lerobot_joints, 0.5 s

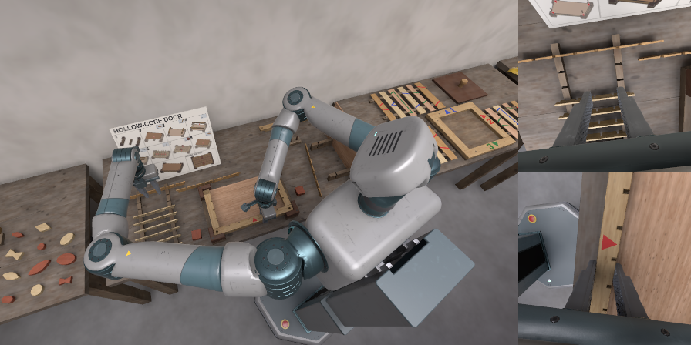R joints 85 -5 -117 119 72 -70 53, 327 86 866, 0 -1 -100, 97 -26 0, 28. L joints 74 53 -80 81 81 -85 13, 659 437 942, 0 0 -100, -25 -97 0, 40. Torso joints 792. Base. Camera 15 349 1904, 42 -31 -85, -57 -82 2
{"right_j1.pos": 84.9, "right_j2.pos": -4.7, "right_j3.pos": -117.4, "right_j4.pos": 119.1, "right_j5.pos": 71.8, "right_j6.pos": -70.0, "right_j7.pos": 53.3, "right_grip.pos": 22, "left_j1.pos": 74.0, "left_j2.pos": 53.1, "left_j3.pos": -80.1, "left_j4.pos": 81.4, "left_j5.pos": 81.0, "left_j6.pos": -85.4, "left_j7.pos": 13.1, "left_grip.pos": 32, "t1.pos": 792.0, "forward.pos": 0.0, "left.pos": 0.0, "turn_left.pos": 0.0}

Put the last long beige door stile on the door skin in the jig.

{"right_j1.pos": 85.6, "right_j2.pos": -4.1, "right_j3.pos": -116.6, "right_j4.pos": 120.2, "right_j5.pos": 72.0, "right_j6.pos": -70.0, "right_j7.pos": 53.6, "right_grip.pos": 31, "left_j1.pos": 74.0, "left_j2.pos": 53.2, "left_j3.pos": -80.1, "left_j4.pos": 81.4, "left_j5.pos": 81.0, "left_j6.pos": -85.4, "left_j7.pos": 13.1, "left_grip.pos": 32, "t1.pos": 792.1, "forward.pos": 0.0, "left.pos": 0.0, "turn_left.pos": 0.0}
